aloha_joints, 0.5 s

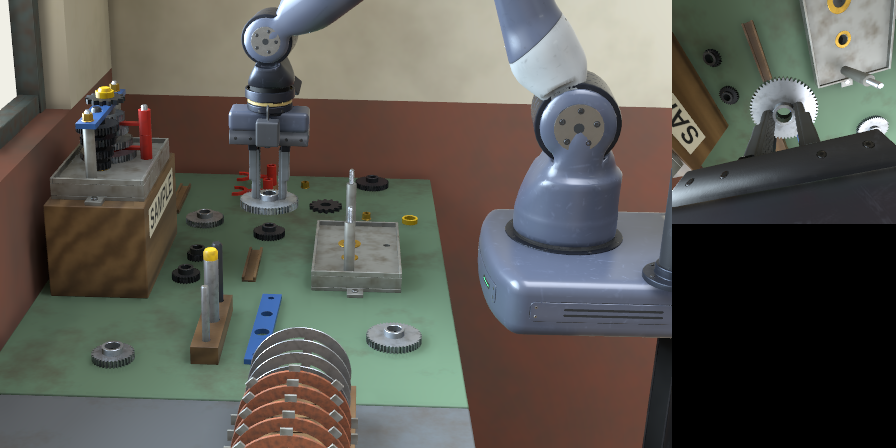R joints 6 33 95 0 52 85, 482 -41 149, 1 0 -100, -100 0 -1, 27. Torso joints 575. Camera 368 1437 669, 1 -93 -36, -100 -2 2
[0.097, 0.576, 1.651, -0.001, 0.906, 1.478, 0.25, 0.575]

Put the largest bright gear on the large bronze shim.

[0.352, 0.502, 1.914, -0.004, 0.720, 1.226, 0.16, 0.575]
